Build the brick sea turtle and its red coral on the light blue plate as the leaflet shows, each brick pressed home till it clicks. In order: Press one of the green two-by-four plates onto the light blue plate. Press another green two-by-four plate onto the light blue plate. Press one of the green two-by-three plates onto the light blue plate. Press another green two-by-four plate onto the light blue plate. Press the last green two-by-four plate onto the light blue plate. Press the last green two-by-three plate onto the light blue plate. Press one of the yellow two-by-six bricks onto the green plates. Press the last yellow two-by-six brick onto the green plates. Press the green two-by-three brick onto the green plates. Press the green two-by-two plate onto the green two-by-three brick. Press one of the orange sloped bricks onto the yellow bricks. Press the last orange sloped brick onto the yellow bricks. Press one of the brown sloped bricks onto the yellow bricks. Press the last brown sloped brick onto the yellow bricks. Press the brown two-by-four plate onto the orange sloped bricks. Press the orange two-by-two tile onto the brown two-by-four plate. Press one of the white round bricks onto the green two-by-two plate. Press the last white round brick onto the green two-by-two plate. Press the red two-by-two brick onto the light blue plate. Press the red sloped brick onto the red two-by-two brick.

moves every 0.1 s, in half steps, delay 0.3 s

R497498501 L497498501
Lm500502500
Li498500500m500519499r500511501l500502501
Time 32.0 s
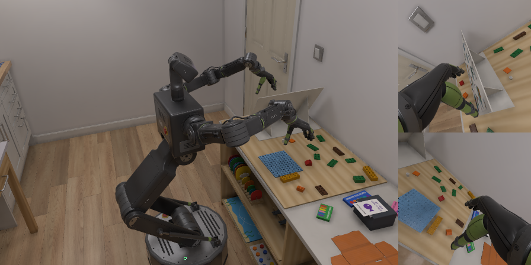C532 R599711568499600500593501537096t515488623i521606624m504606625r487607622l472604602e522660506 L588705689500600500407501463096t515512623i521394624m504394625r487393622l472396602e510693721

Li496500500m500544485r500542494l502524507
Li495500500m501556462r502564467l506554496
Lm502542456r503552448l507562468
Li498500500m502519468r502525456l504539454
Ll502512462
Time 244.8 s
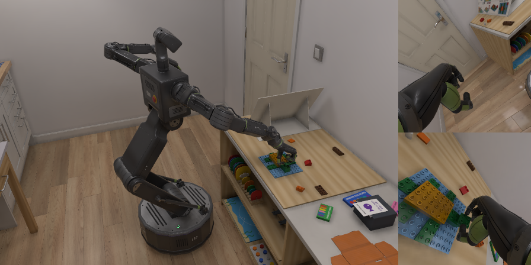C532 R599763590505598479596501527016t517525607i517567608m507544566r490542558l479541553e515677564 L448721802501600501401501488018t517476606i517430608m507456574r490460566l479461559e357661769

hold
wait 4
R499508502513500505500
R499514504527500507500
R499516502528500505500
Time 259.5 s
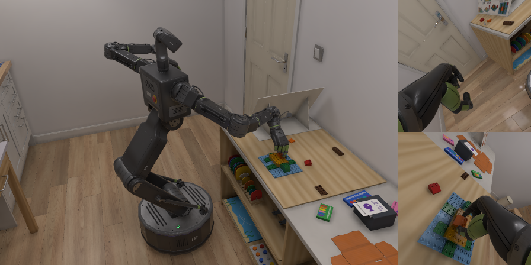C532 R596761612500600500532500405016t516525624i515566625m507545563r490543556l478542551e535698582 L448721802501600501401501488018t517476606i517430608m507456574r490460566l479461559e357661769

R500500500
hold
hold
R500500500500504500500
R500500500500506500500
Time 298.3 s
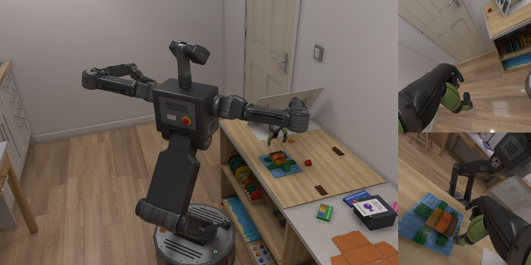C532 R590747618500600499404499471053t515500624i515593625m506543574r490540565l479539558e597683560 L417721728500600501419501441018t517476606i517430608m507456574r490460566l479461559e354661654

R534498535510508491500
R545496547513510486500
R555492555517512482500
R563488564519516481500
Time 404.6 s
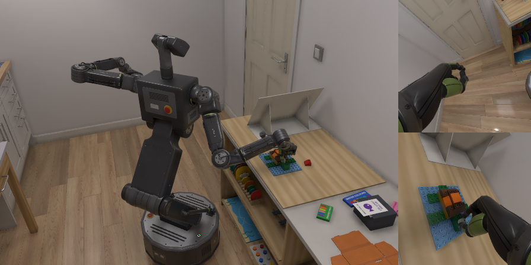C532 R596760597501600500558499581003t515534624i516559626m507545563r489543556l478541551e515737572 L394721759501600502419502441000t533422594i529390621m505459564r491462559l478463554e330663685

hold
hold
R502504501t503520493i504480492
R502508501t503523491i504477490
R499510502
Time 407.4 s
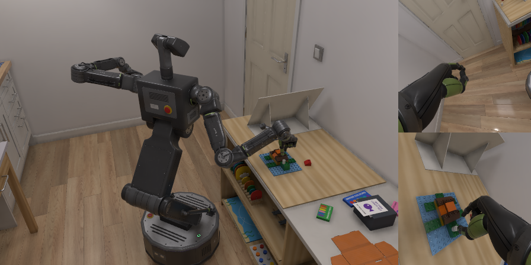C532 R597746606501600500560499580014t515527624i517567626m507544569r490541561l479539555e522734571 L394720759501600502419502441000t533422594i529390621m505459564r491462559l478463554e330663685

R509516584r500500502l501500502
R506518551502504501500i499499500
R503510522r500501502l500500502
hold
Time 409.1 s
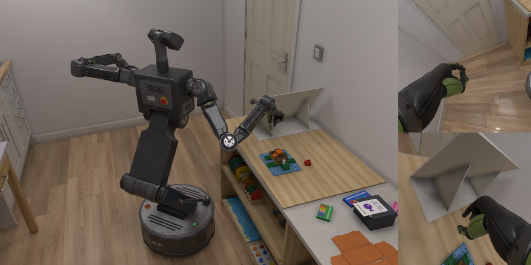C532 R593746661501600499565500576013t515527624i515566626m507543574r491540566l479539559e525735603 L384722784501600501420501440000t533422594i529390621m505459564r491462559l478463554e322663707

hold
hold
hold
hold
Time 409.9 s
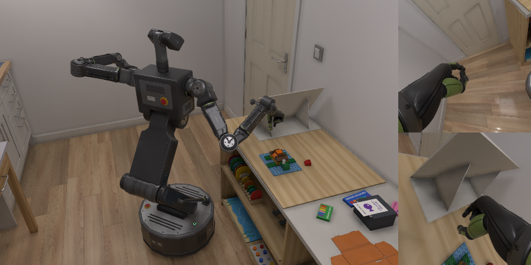C532 R593746658501600500565499576013t515527624i515566626m507543574r491540566l479539559e526735602 L385721782501600502420502440000t533422594i529390621m505459564r491462559l478463554e322663706

R473394510526498509500i500502500
R480384508541496516500
R487380506550494520500
R485382507555492517500
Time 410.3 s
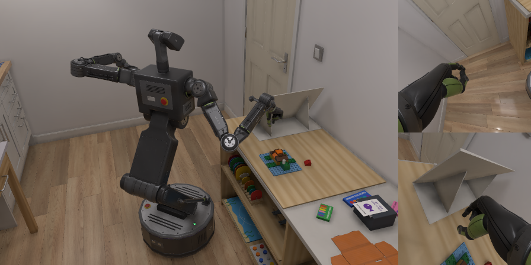C532 R590736659499600506565496576015t515526624i515568626m507543574r491540566l479539559e529734602 L385721782501600502420502440000t533422594i529390621m505459564r491462559l478463554e323663707

R465390509549488511500e523494512
R446398515540486506500e508488494
R434418537535486502500e499502502
R432442561537486498500e492526525
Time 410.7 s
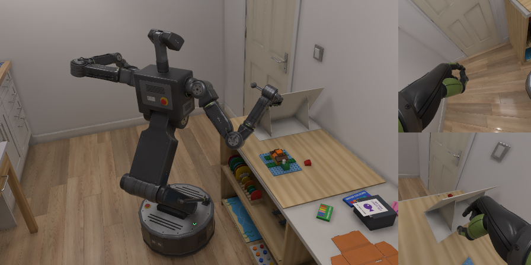C532 R585710662487590542562475574016t515525624i515568626m507543574r491540566l479539559e536733606 L385720782501600502420502440000t533422594i529390621m505459564r491462559l478463554e322663707

R448482588541482497500e477554547
R467518607542480495500
R477538617536484493500
R477544615524490491500
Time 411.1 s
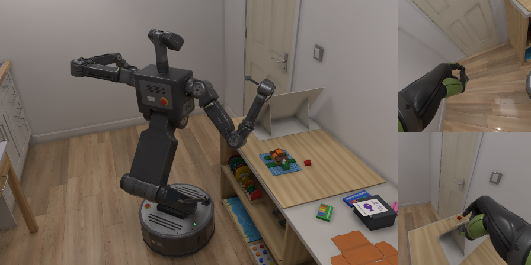C532 R571695671482576563554455571016t515525624i515568626m507543574r491540566l479539559e534737611 L385720781501600502420502440000t533422594i529390621m505459564r491462559l478463554e322663707

R477550615505498487500
R475554614485506482500
R477558615465514477500
R482562612452520473500e560476521
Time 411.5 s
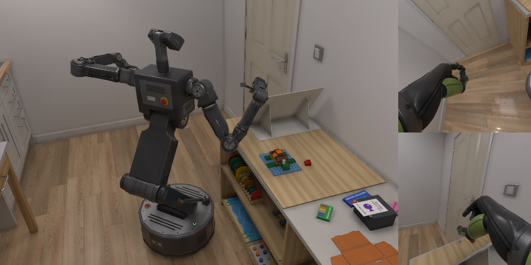C532 R565702696477562575544437564016t515525624i515568626m507543574r491540566l479539559e527748623 L385721782500600502420502440000t533422594i529390621m505459564r491462559l478463554e323663706

R502568604444526466500e580472551
R524574595441530463500e569484596
R546576586442530465500e554486607
R560580578447530471500e543484597
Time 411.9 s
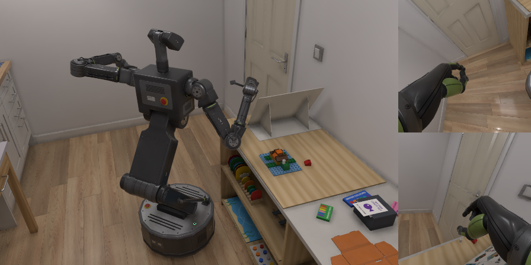C532 R561715719496582557542449575016t515525624i515568626m507543574r491540566l479539559e538745629 L385721781501600502420502440000t533422594i529390621m505459564r491462559l478463554e323663706

R567588563453536484500
R566598553459544496500
R563604543466550507500
R562606536471552515500
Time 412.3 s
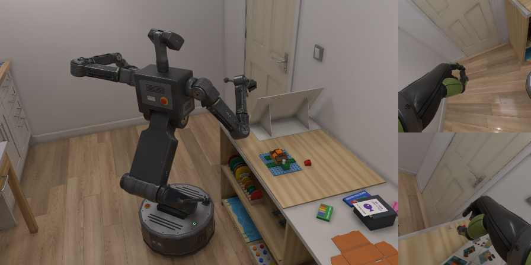C532 R572732735524595519550471582016t515525624i515568626m507543574r491540566l479539559e547742650 L385721782500600502420502440000t533422594i529390621m505459564r491462559l478463554e323663706

R560596534480544516500
R558582533485534512500
R545560524492520506500
R527542514
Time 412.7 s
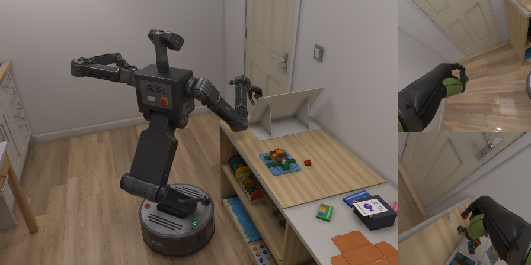C532 R585753743517598489578494563016t515525624i515568626m507543574r491540566l479539559e545742668 L385721782501600502420502440000t533422594i529390621m505459564r491462559l478463554e323663706

R511524504
R505508498
hold
hold
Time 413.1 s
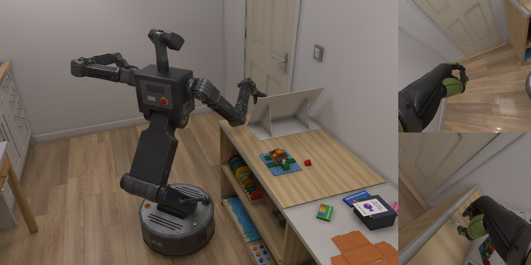C532 R593764748510598482585501553016t515525624i515568626m507543574r491540566l479539559e544740674 L385721782501600502420501440000t533422594i529390621m505459564r491462559l478463554e323663706

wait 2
R501500496
hold
R501498496
hold
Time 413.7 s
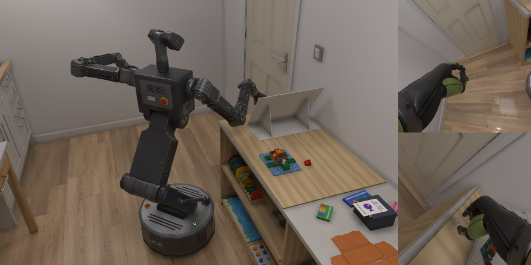C532 R593765748511598482585500553016t515525624i515568626m507543574r491540566l479539559e544741674 L385721782501600502420502440000t533422594i529390621m505459564r491462559l478463554e322663706

hold
hold
R497512497
R495524496
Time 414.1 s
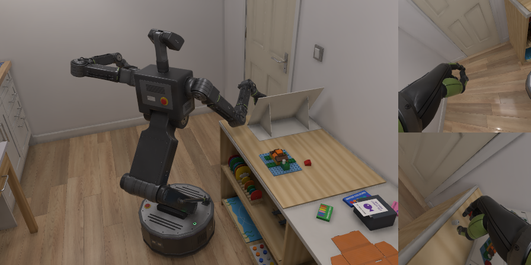C532 R593765747511598482585500553016t515525624i515568626m507543574r491540566l479539559e544741674 L385721782501600502420502440000t533422594i529390621m505459564r491462559l478463554e322663706

R495526496
R499518497
R501510498
hold
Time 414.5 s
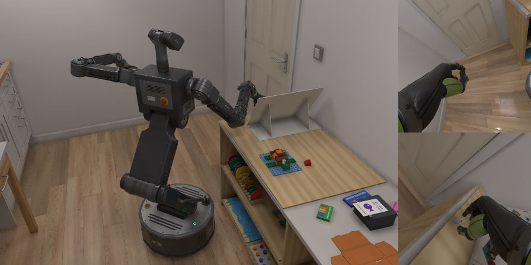C532 R592769747511598482585500553016t515525624i515568626m507543574r491540566l479539559e543742672 L385721782501600502420502440000t533422594i529390621m505459564r491462559l478463554e322663706

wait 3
Rt500505500i500494500
hold
Rt500505500i500494500
Rt501504500i501493500
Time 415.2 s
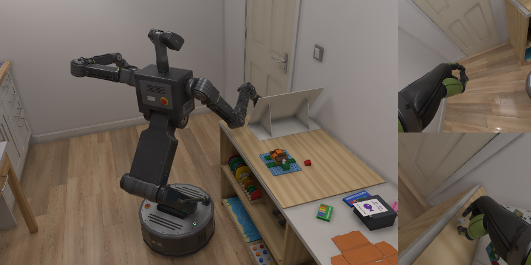C532 R592770747511598482585500553016t515525624i515568626m507543574r491540566l479539559e542742672 L385721782501600502420502440000t533422594i529390621m505459564r491462559l478463554e322663706

Rt501504500i501494500
Rt500504500i501493500
Rt500501500i500497499
Rt500504499i501494498m500500498r500500498l500501499
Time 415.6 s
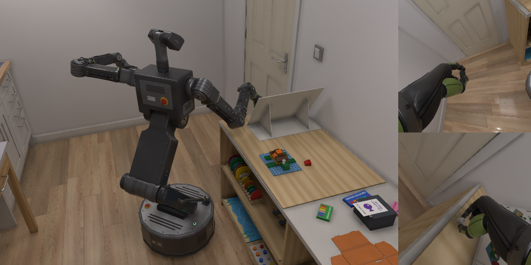C532 R592770747511598482585500553006t515531624i516560626m507543574r491540566l479539559e542742672 L385721782501600502420502440000t533422594i529390621m505459564r491462559l478463554e322663706

Rm500500497r500500497l500500498
Rt501508498i501493498m500500497l501500497
Rm500500497r499500497l500500497
hold
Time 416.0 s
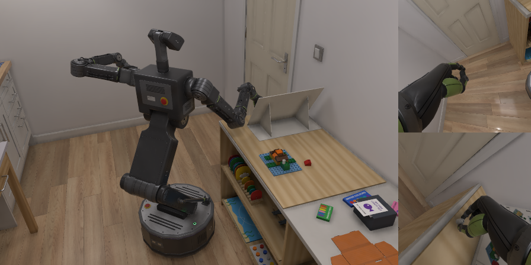C532 R592770747511598482585500553005t515531625i516558626m507543573r491540565l479539559e542742672 L385721782501600502420502440000t533422594i529390621m505459564r491462559l478463554e322663706

hold
Rt500503499i500497499
Rt500499500i501500500m500500501r501500501l501500501
Rt500498500i500502500
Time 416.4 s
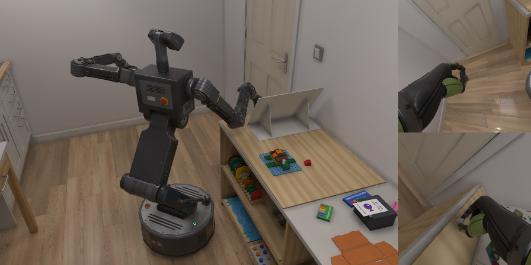C532 R592770747511598482585500553004t515532625i516558626m507543570r490540562l478539556e542742672 L385721782501600502420502440000t533422594i529390621m505459564r491462559l478463554e322663706

Rt500496500i499504500
Rt500494500i499508500m500500501r500500501l500500501
Rt500496500m500500502r499500502l500500502
Rt500500499i500504500
Rt500502500m500500502r500500502l500500502
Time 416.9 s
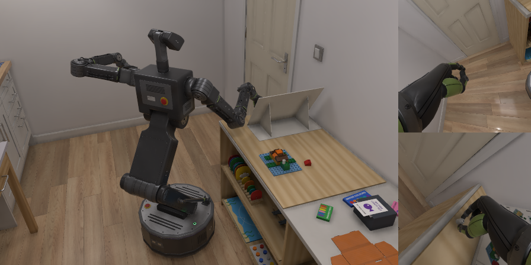C532 R592770747511598482585500553008t515529625i515561626m507543571r491540563l479539557e542742672 L385721782501600502420502440000t533422594i529390621m505459564r491462559l478463554e322663706

R500498500
R499498504r500500501
Rm499500501
R499500502
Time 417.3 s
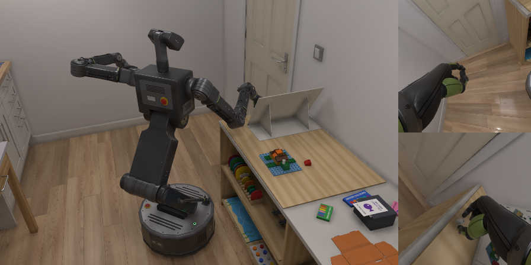C532 R592770747511598482585500553012t515527624i515566626m507543573r490540565l479539559e542742672 L385721782501600502420502440000t533422594i529390621m505459564r491462559l478463554e322663706

hold
hold
hold
Rt500506500i500493500
hold
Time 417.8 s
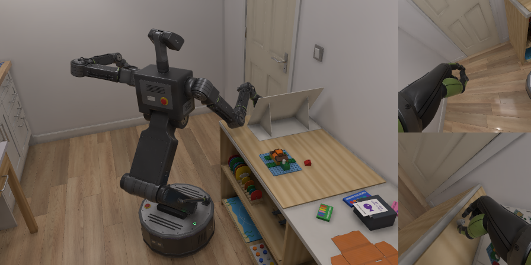C532 R592770748511598482585500553012t515528625i515566626m506543574r490540566l478539559e542742673 L385721782501600502420502440000t533422594i529390621m505459564r491462559l478463554e322663706

Rt500506500i500492500
Rt500506500i501492500
Rt500504499i501494498m500500499
Rt500505498i501493497m500500497r500500497l500500498
hold
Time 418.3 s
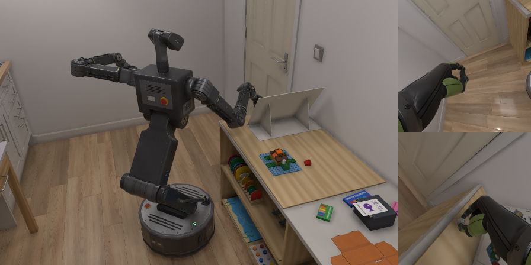C532 R592770748511598482585500553004t515532625i515560627m506543574r490540566l478539559e542742673 L385721782501600502420502440000t533422594i529390621m505459564r491462559l478463554e322663706

R501500498t501506498i501495498m501500497r500500497l501500497
Rm501500497r500500497
Rm500500497r500501498l501501498
hold
